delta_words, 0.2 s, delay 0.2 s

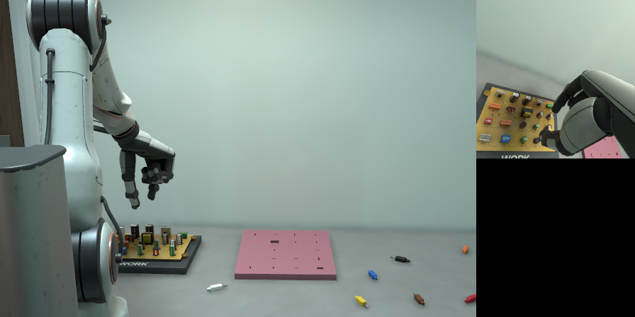R -246 415 1381, 0 100 1, 48 -1 88, 22, tips 27 37 178, 25 99 175, 8 61 96, -14 55 87, -30 55 79. Base. Camera 593, -1 23 97, 100 3 0

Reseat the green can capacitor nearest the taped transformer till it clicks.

R tipaway 0 close 13t502511499i502497501m500499497r500499497l501499498 B500500500
